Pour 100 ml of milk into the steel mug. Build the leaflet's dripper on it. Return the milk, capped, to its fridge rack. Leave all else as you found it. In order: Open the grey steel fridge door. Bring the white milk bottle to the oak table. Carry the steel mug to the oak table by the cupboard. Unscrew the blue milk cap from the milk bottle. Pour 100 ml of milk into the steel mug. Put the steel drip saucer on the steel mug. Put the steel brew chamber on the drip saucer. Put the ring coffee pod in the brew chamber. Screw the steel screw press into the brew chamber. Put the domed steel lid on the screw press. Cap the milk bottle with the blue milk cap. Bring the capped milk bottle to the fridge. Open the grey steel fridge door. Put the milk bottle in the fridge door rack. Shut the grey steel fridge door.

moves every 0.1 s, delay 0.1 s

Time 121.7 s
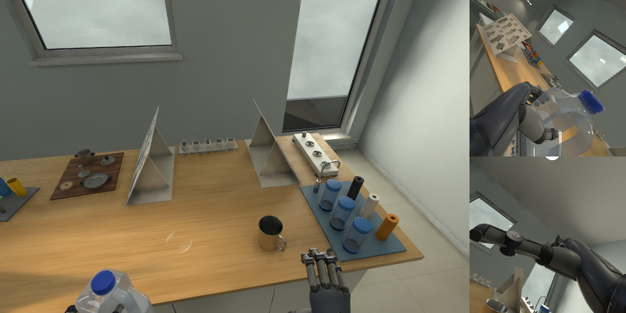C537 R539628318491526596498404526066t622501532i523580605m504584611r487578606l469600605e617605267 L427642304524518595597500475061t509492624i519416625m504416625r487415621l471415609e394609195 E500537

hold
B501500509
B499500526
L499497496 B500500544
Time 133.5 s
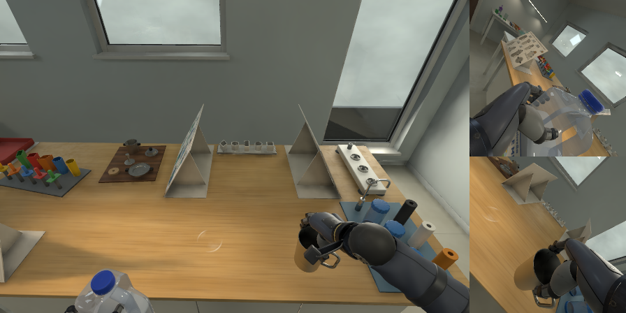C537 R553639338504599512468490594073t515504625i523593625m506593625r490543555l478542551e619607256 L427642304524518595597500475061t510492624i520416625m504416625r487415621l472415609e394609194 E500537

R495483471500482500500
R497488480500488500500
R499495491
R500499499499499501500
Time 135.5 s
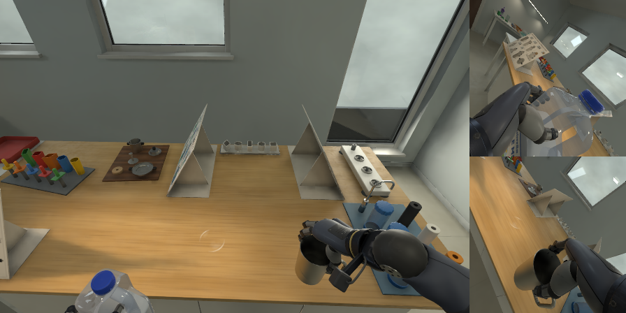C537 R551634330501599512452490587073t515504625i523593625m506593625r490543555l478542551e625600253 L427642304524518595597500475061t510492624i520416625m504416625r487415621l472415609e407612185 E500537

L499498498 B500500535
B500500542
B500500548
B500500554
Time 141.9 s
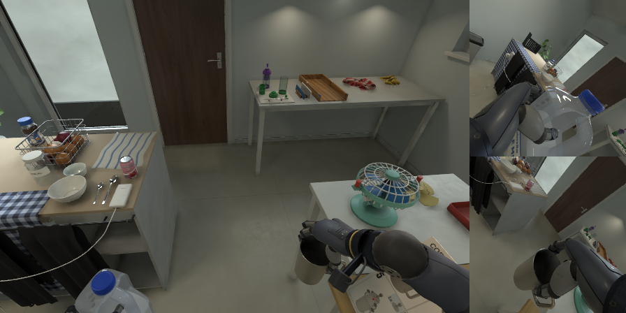C537 R551634330501599512452490587074t515504625i523593626m506593625r490543555l478542551e625600253 L427642304524518595597500475061t509492624i520416625m504415625r487415621l471414609e407611184 E500537

Rt501529497 Ll501503501 B539500501
B534500501
B529500501
Lt513451487l501501500 B523500501
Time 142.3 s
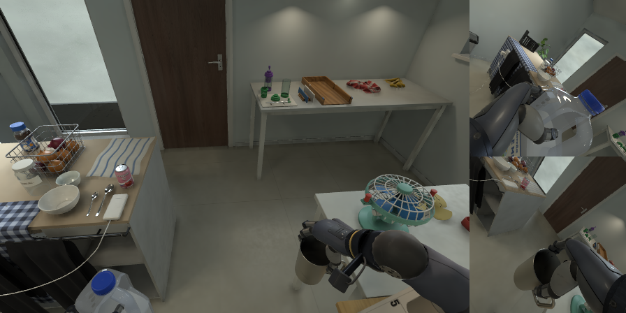C537 R551634330501599512452490587073t515504625i523593626m506593625r490543555l478542551e625600253 L427642304524518595597500475061t509492624i520416625m504415625r487414621l472415609e407612184 E500537

B518500500
B512500500
B506500500
hold
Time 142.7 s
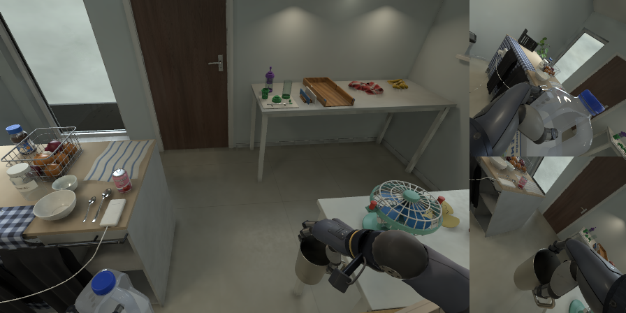C537 R551634330501599512452490587073t515504625i523593626m506593625r490543555l478542551e625600252 L427642304524518595597500475061t509492624i520416625m504415625r487414621l472414609e407611184 E500537

hold
hold
hold
hold
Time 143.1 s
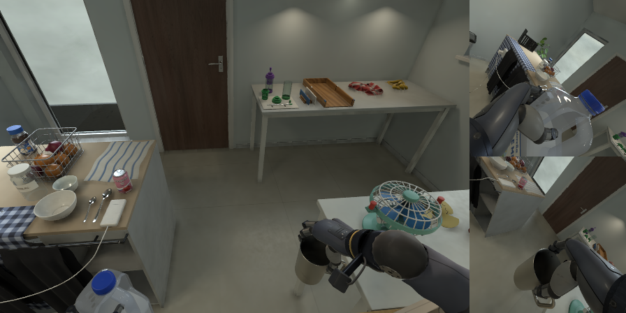C537 R551634330501599513452490587073t515504625i523593626m506593625r490543555l478542551e625600253 L427642304524518595597500475061t509492624i520416625m504415625r487414621l472414609e407612185 E500537

hold
Ll499502500 B503500500
B508500501
B514500502
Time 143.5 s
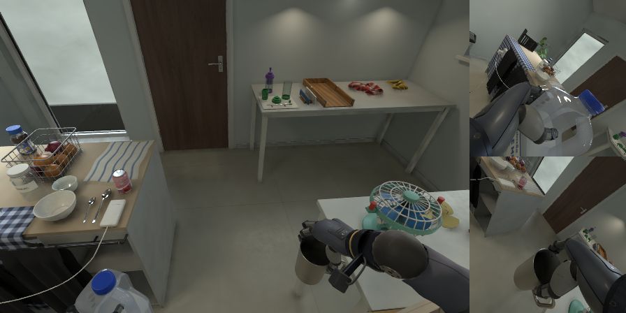C537 R551634330501599513452489587073t515504625i523593626m506593625r490543555l478542551e625600254 L427642304524518595597500475061t509492624i520416625m504415625r487414621l471414608e407612186 E500537

Ll500503501 B520500502
B526500503
B532500503
B537500504
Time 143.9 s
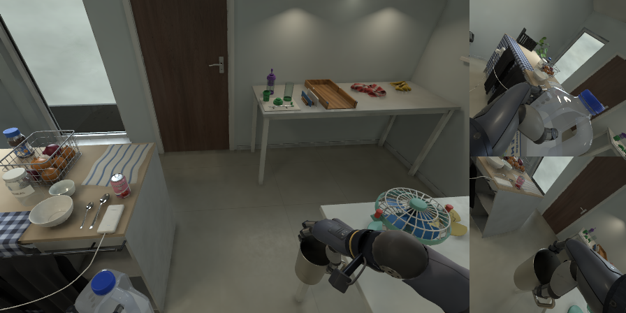C537 R551634330501599513452490587073t515504625i523593626m506593625r490543555l478542551e625600253 L427642304524518595597500475061t509492624i520416625m504415625r487415621l471415609e407612185 E500537

B541500504
B546500505
B551500505
B556500505
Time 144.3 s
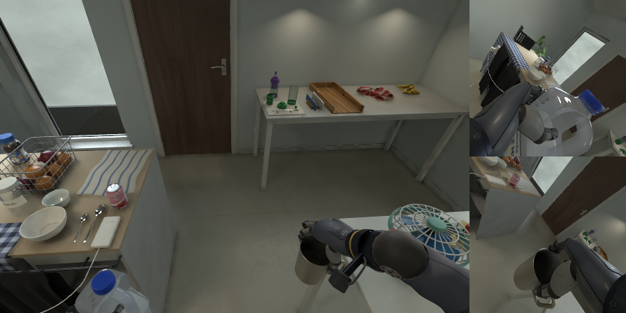C537 R551634330501599513452489587073t515504625i523593626m506593625r490543555l478542551e625600254 L427642304524518595597500475061t509492624i520416625m504415625r487415621l471415609e407612186 E500537

Ll501502500 B559501506
B563501506
B566500505
B569500504
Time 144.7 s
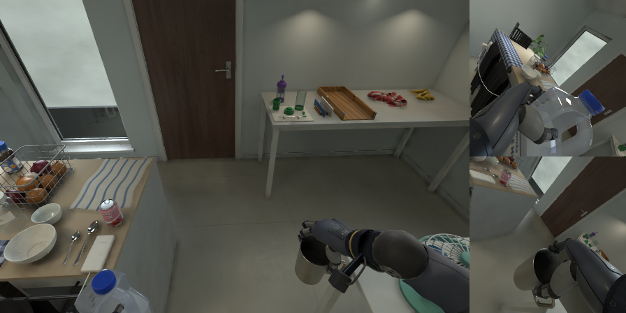C537 R551634330501599513452490587073t515504625i523593626m506593625r490543555l478542551e625600253 L427642304524518595597500475061t510492624i520416625m504415625r487415621l472414609e407612185 E500537

B570501506
B572501507
B574500505
B575500505
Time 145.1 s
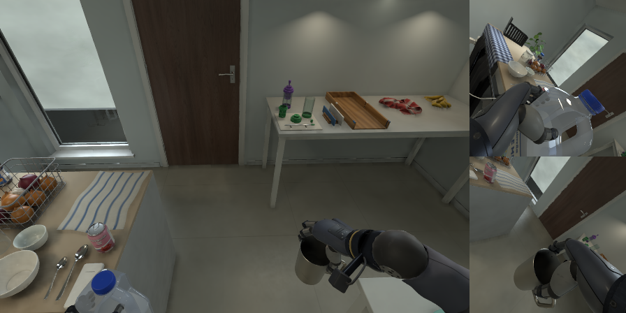C537 R551634330501599513452490587073t515504625i523593626m506593625r490543555l478542551e625600253 L427642304524518595597500475061t510492624i520416625m504415625r487415621l472414609e407612185 E500537

B575501507
B575501508
B574501506
B573500505
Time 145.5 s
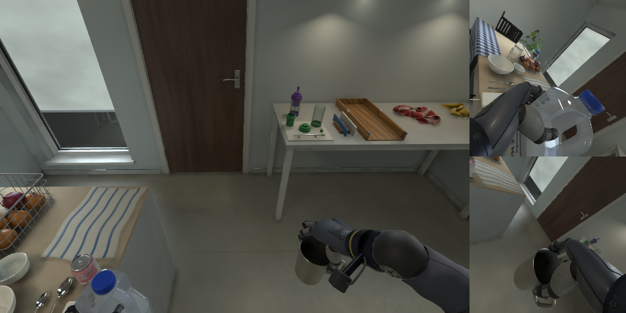C537 R551634330501599513452490587073t515504625i523593626m506593625r490543555l478542551e625600253 L427642304524518595597500475061t510492624i520416625m504415625r487415621l472414609e407611185 E500537

B572500505
B570500506
B567501507
B564501506
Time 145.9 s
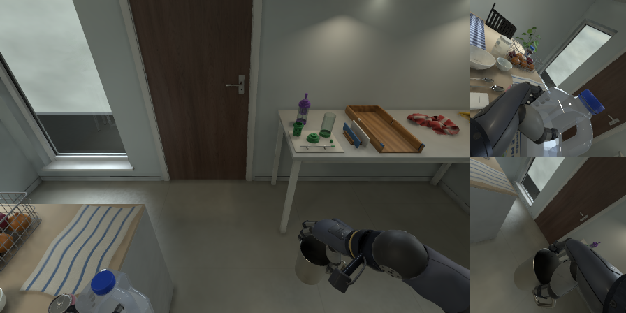C537 R551634330501599512452490587073t515504625i523593626m506593625r490543555l478542551e625600253 L427642304524518595597500475061t510492624i520416625m504415625r487415621l472414609e407612184 E500537

B561500504
B557500503
B553500505
B549500505
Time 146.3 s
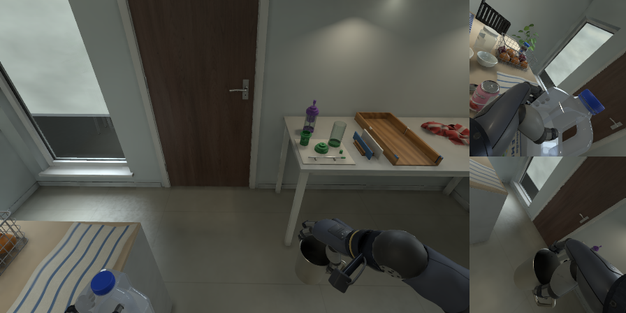C537 R551634330501599512452490587073t515504625i523593626m506593625r490543555l478542551e625600253 L427642304524518595597500475061t510492624i520416625m504415625r487415621l472414609e407612184 E500537

B545500504
B540500504
B534500504
B528500503
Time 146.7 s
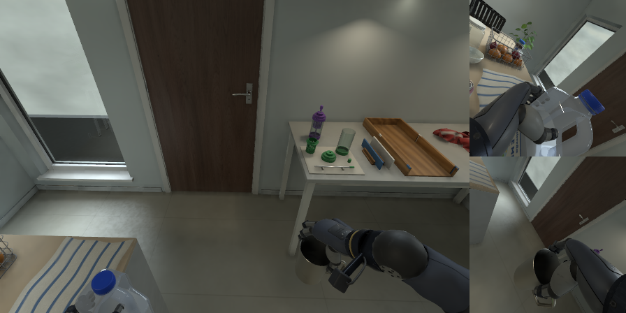C537 R551634330501599512452490587073t515504625i523593626m506593625r490543555l478542551e625600252 L427642304524518595597500475061t510492624i520416625m504415625r487415621l472414609e407611184 E500537

B523500502
B518500502
B512500501
hold
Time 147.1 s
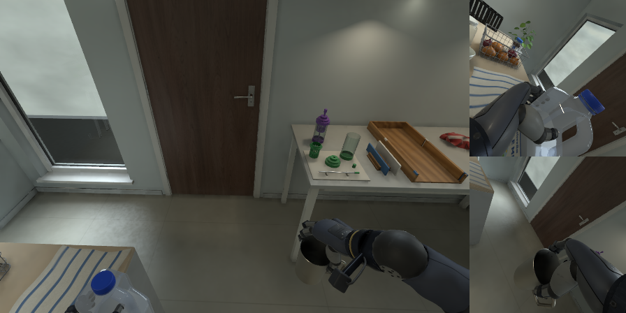C537 R551634330501599512452490587073t515504625i523593626m506593625r490543555l478542551e625600253 L427642304524518595597500475061t510492624i520416625m504415625r487415621l472414609e407612184 E500537

B502500498
B505500493
B510500486
B516500479
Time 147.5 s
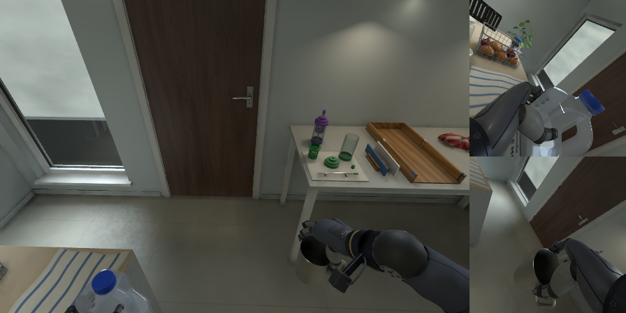C537 R551634330502599513452489587073t515504625i523593626m506593625r490543555l478542551e625600255 L427642304524518595597500475061t510492624i520416625m504415625r487415621l472414609e407612186 E500537

B521500473
R502501502 B525500466
B530499460
L502497498 B534499454
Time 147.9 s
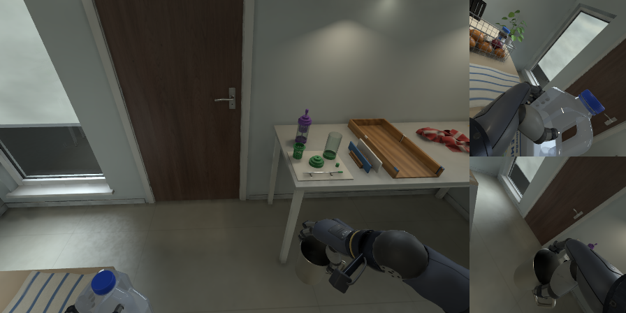C537 R551634330502599513452490587073t515504625i523593626m506593625r490543555l478542551e626600253 L427642304524518595597500475061t510492624i520416625m504415625r487415621l472414609e407611185 E500537

B538498450
L502498501 B542498445
B547498440
B551497436
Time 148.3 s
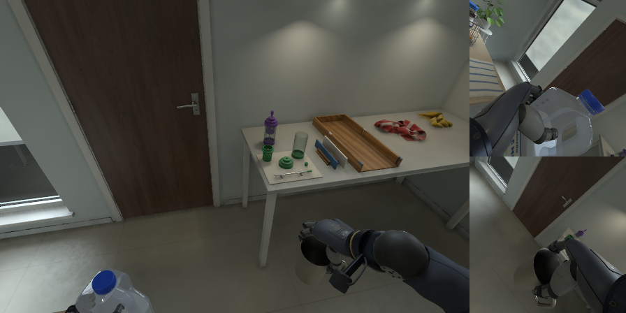C537 R551634330501599513452490587073t515504625i523593626m506593625r490543555l478542551e626600253 L428642304524518595597500475061t510492624i520416625m504415625r487415621l472414609e408612185 E500537

R502500500 B553497430
B556496427
B559496424
B561496422
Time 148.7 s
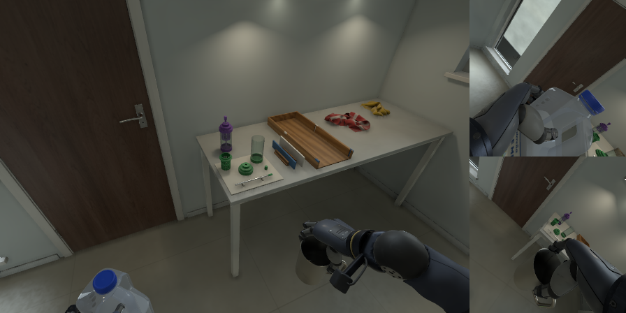C537 R552634330502599513452490587073t515504625i523593626m506593625r490543555l478542551e626600253 L428642304524518595597500475061t509492624i520416625m504415625r487415621l472414609e408612185 E500537

B562495420
B564495416
B565495416
B566495416
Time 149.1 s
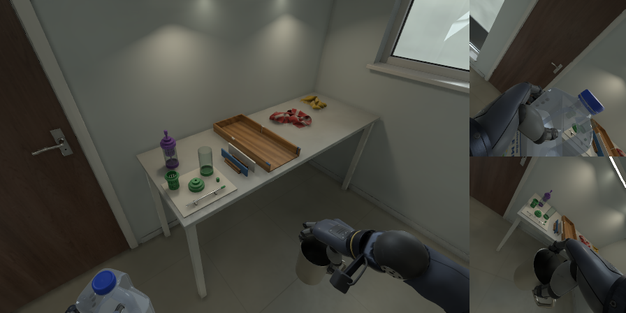C537 R552634330502599513452490587073t515504625i523593626m506593625r490543555l478542551e626600253 L428642304524518595597500475061t509492624i520416625m504415625r487414621l472414609e408612185 E500537

B567494414
L502497499 B567494414
B566494416
B565495419
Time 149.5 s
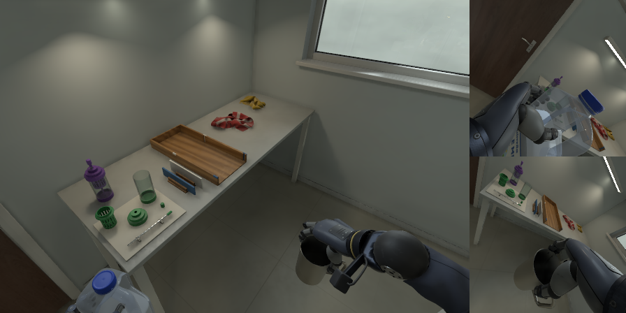C537 R552634330502599513452490587073t515504625i523593626m506593625r490543555l478542551e626600252 L428642304524518595597500475061t509492624i520416625m504415625r487414621l472414609e408612185 E500537

B564495420
Lt512451487m501516496r501506499l500503501 B562495420
B560495422
B558495426
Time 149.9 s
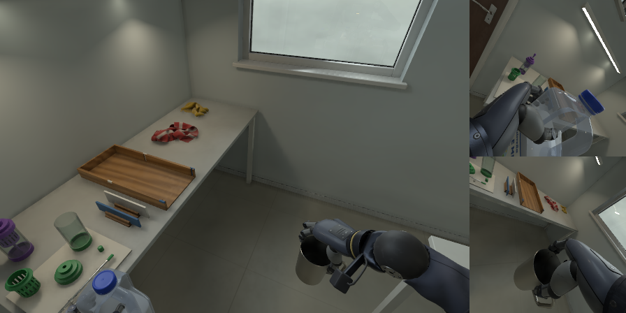C537 R552634330502599513452490587073t515504625i523593626m506593625r490543555l478542551e626600252 L428642304524518595597500475061t509492624i520416625m504416625r488415621l472415609e408612185 E500537

Ll500501500 B556495430
B552496434
B549496439
B546497443
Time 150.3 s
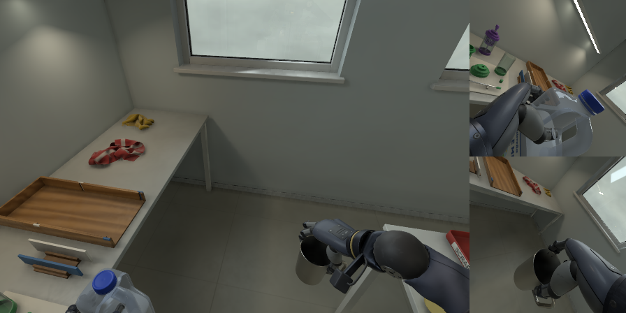C537 R552634329501599512452490587073t515504625i523593626m506593625r490543555l478542551e626600252 L428642304524518595597500475061t509492624i520416625m504415625r488414621l472414609e408612184 E500537

B542497448
B537497453
L500497497 B533498458
B529498467
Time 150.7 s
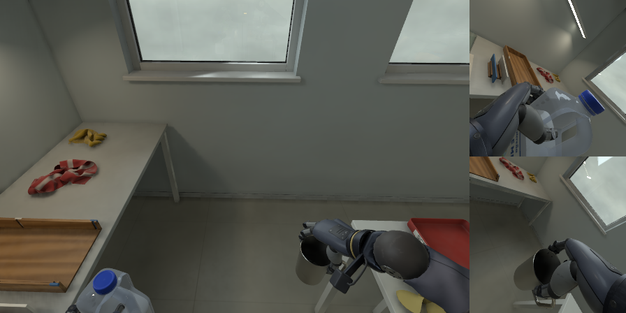C537 R552634329501599512452490587073t515504625i523593626m506593625r490543555l478542551e626600252 L428642304524518595597500475061t509492624i520416625m504415625r488414621l471414609e407612184 E500537

R500498498 B524498473
B519499478
L500497497 B514499485
R499499498 L500497496 B510499490
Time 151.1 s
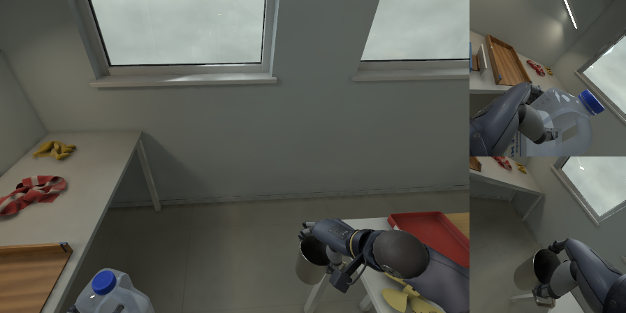C537 R551634330501599512452490587073t515504625i523593626m506593625r490543555l478542551e625600252 L427642304524518595597500475061t509492624i520416625m504415625r488414621l471414609e407612184 E500537

B505499495
L500497497 B504499499
B511499501
B521499503
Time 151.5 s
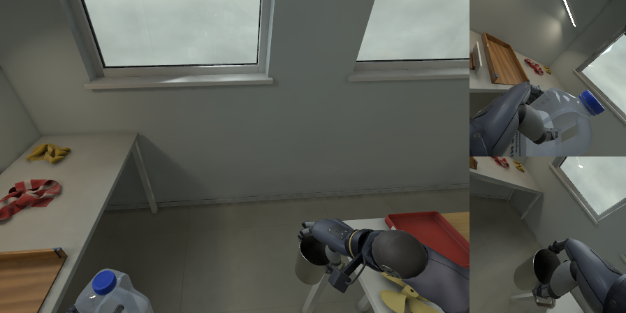C537 R551634330502599513452489587073t515504625i523593626m506593625r490543555l478542551e625601255 L427642304524518595597500475061t509492624i520416625m504415625r488414621l471414609e407612186 E500537

B532499510
Lt514451487i500526495l501503500 B541500517
R501501504 B550501521
R500500501 B557501522
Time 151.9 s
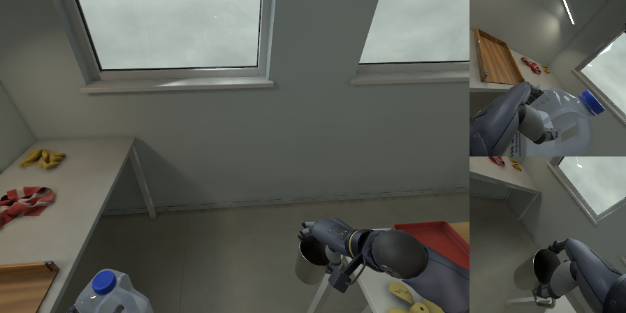C537 R551634330501599513452489587073t515504625i523593626m506593625r490543555l478542551e625600253 L427642304524518595597500475061t510492624i520416625m504416625r488415621l472415608e407612185 E500537

R499499499 L499498499 B562502522
Ll500504501 B566502523
B568503522
B569503520
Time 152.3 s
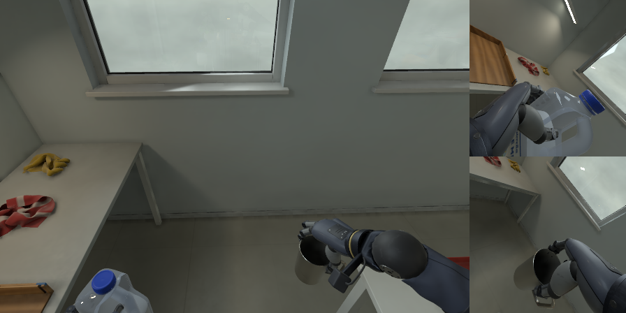C537 R551634330501599513452490587073t515504625i523593626m506593625r490543555l478542551e625600254 L427642304524518595597500475061t510492624i520416625m504416625r488415621l471415609e407611185 E500537

Lt512451487r500506500l501502500 B567503519
B564503516
B560502514
B554502510
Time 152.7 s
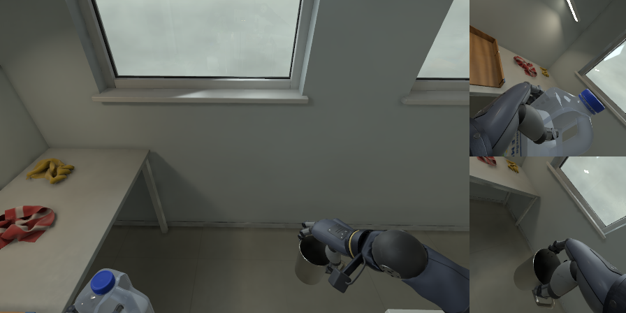C537 R551634330501599512452490587073t515504625i523593626m506593625r490543555l478542551e625600253 L427642304524518595597500475061t510492624i520416625m504416625r488415621l472415608e407611184 E500537

L501497497 B546502509
B538502507
R501498496 B528502503
B518501500
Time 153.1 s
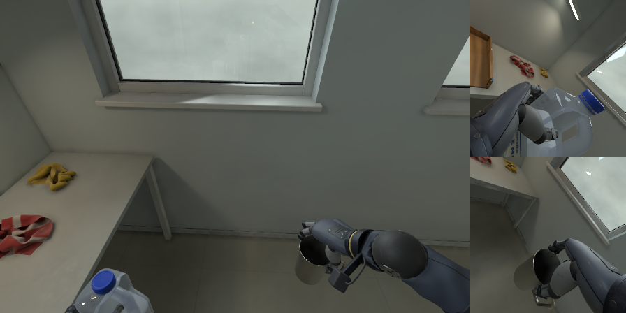C538 R551634329501599512452490587073t515504625i523593626m506593625r490543555l478542551e625600252 L427642303524518595597500475061t510492624i520416625m504416625r488415621l472415608e407611183 E500537

hold
B501501489
B499501479
B500501473
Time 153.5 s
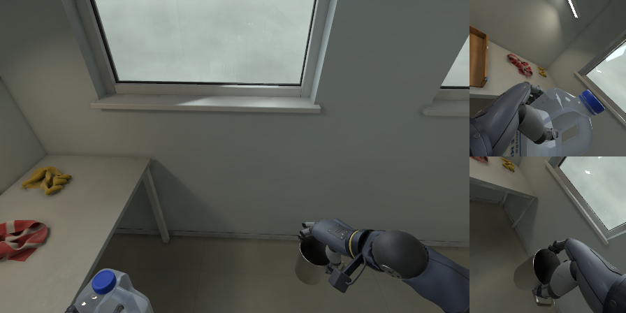C537 R551634330502599513452490587073t515504625i523593626m506593625r490543555l478542551e625600254 L427642304524518595597500475061t510492624i520416625m504416625r488415621l472415608e407611185 E500537

R502500500 B500501480
R501500502 Lt512451487l501503501
hold
R499499498
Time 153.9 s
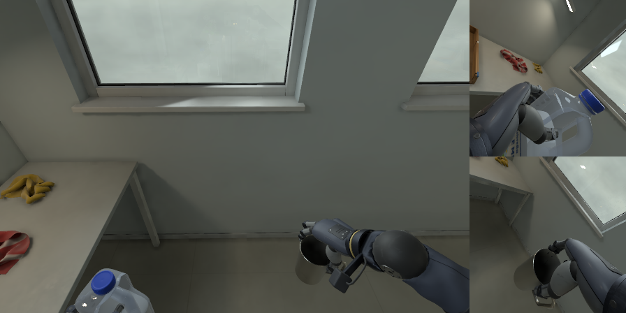C537 R551634330501599513452490587073t515504625i523593626m506593625r490543555l478542551e625600253 L427642304524518595597500475061t510492624i520416625m504416625r488415621l472415609e407612184 E500537

Ll501502500
hold
hold
hold
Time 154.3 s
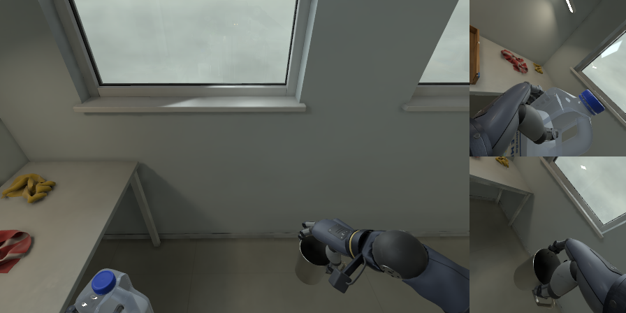C537 R551634330501599513452490587073t515504625i523593626m506593625r490543555l478542551e625600253 L427642304524518595597500475061t510492624i520416625m504416625r488415621l472415609e407611185 E500537

hold
hold
hold
L519497503 B500500500
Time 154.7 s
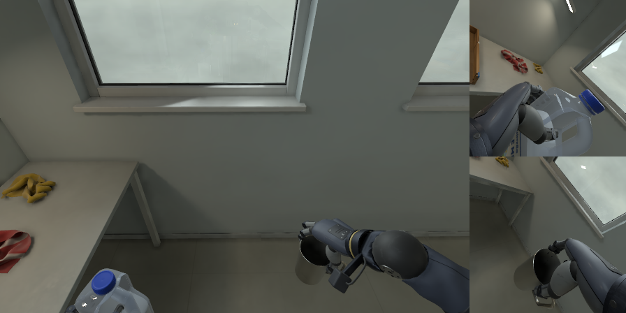C537 R551634330501599513452490587073t515504625i523593626m506593625r490543555l478542551e625600253 L427642304524518595597500475061t510492624i520416625m504416625r488415621l472415609e407612185 E500537

L537498509
L546497512
L543497511
L527497505
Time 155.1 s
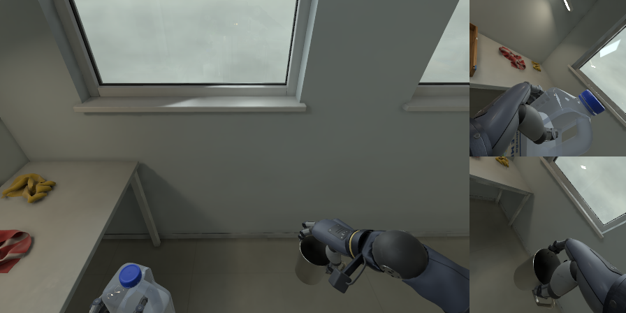C537 R551634330501599513452490587073t515504625i523593626m506593625r490543555l478542551e625600253 L443642308524518595597500476061t509492624i520416625m504416625r488415621l472414608e420621188 E500537

L509498500
hold
L498498498
hold
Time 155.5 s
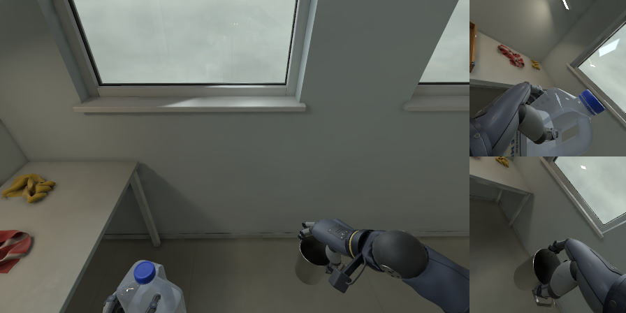C537 R551634330502599513452490587073t515504625i523593626m506593625r490543555l478542551e626600253 L446642309524518595597500475061t510492624i520416625m504416625r488415621l472415608e422622189 E500537

hold
L502497499
L502497498
hold
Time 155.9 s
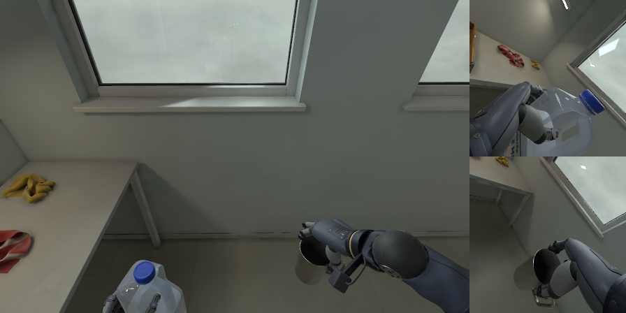C537 R551634330501599513452490587073t515504625i523593626m506593625r490543555l478542551e625600253 L446642309524518595597500475061t510492624i520416625m504416625r488415621l472415608e421622189 E500537

hold
hold
L500497499
B503500500
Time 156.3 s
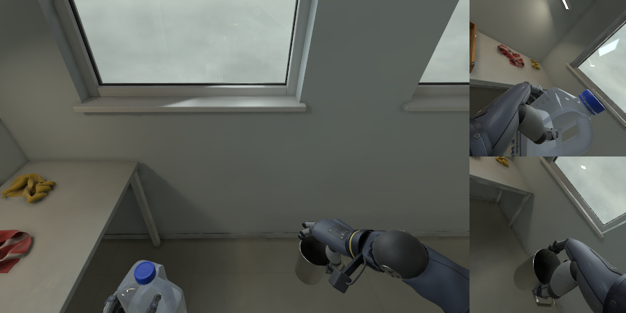C537 R551634330501599513452490587073t515504625i523593626m506593625r490543555l478542551e625600253 L446642309524518595597500475061t510492624i520416625m504416625r488415621l472415608e422622189 E500537

B510500500
B521500498
B533500495
B543499493
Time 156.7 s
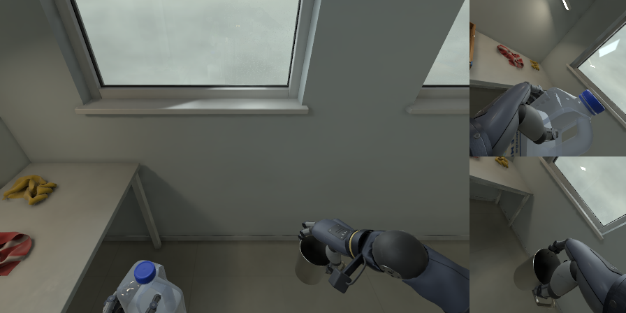C537 R551634331501599513452489587073t515504625i523593626m506593625r490543555l478542551e625600255 L446641309524518595597500475061t510492624i520416625m504416625r488415621l472415608e422622191 E500537

B551499493
B558499495
B563499496
B566499496
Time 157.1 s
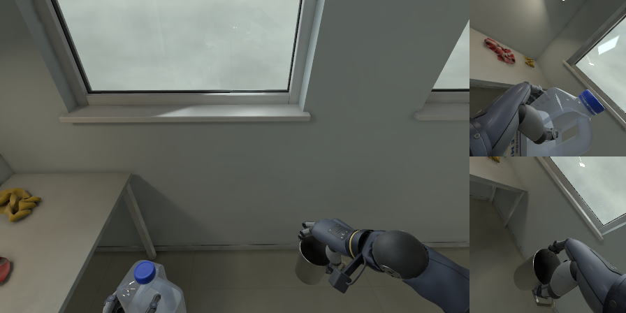C537 R551634330501599513452490587073t515504625i523593626m506593625r490543555l478542551e625600253 L446642309524518595597500475061t510492624i520416625m504416625r488415621l472415608e422622189 E500537

B567499496
B566499497
B563499498
B558499499
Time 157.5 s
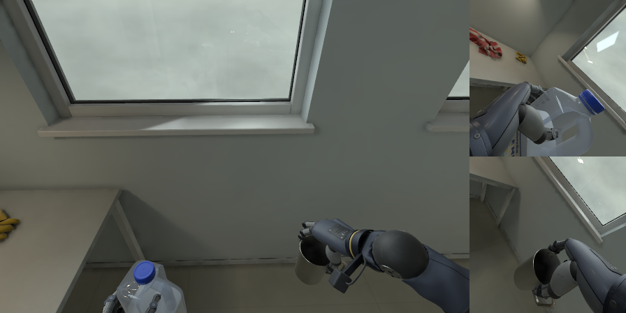C537 R551634330501599512452490587073t515504625i523593626m506593625r490543555l478542551e625600252 L446642309524518595597500475061t510492624i520416625m504416625r488415621l472415608e422622188 E500537

B550499499
B541499500
B531500501
B521500501
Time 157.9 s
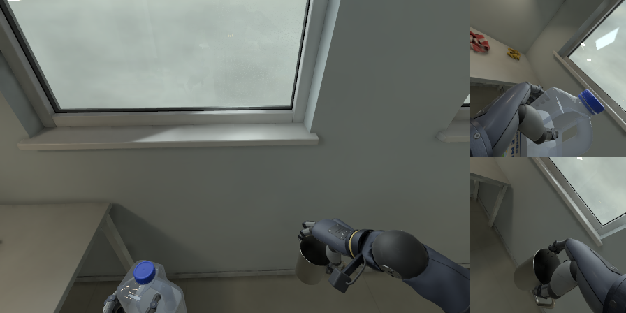C537 R551634329501599512452490587073t515504625i523593626m506593625r490543555l478542551e625600252 L446642308524518595597500475061t510492624i520416625m504416625r488415621l472415608e422622188 E500537

hold
B504500497
B505500492
B510499484
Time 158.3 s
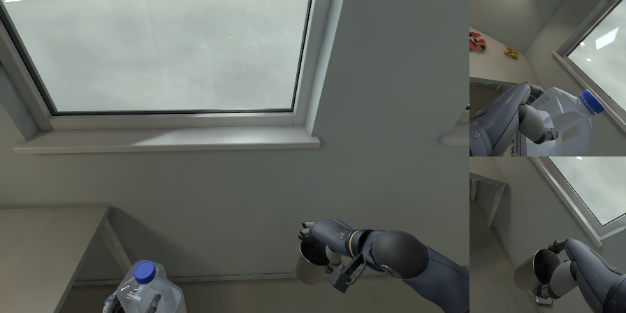C537 R551634330501599513452489587073t515504625i523593626m506593625r490543555l478542551e625600254 L446642309524518595597500475061t510492624i520416625m504416625r488415621l472415608e422622190 E500537

Li499526495l499503501 B515499477
B520499471
R502501502 B524499466
L502498500 B528499459
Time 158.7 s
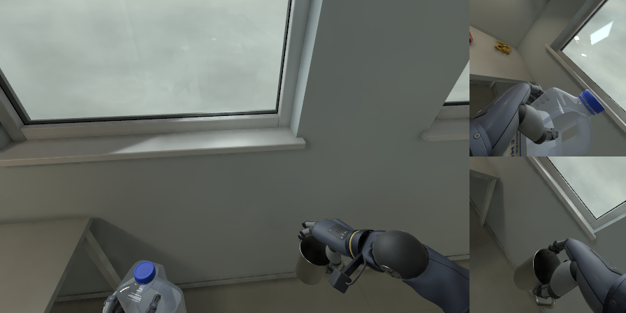C537 R551634330501599513452490587073t515504625i523593626m506593625r490543555l478542551e625600253 L446642309524518595597500475061t510492624i520416625m504416625r488415621l471415609e422622188 E500537

B533498453
B537498447
Ll501502500 B540498442
B543497438
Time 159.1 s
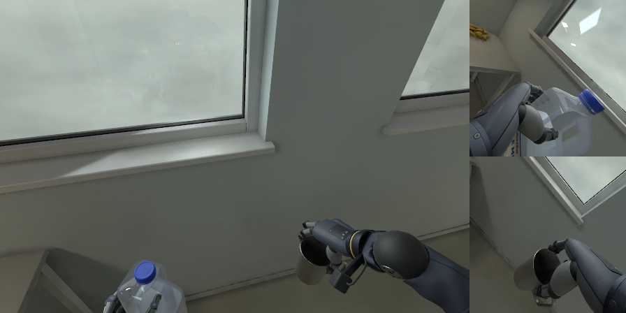C537 R551634330501599513452489587073t515504625i523593626m506593625r490543555l478542551e626600253 L447642309524518595597500475061t510492624i520416625m504416625r488415621l472415609e422622189 E500537

B546497432
B549496429
R502499498 L502497499 B551496426
B553496423
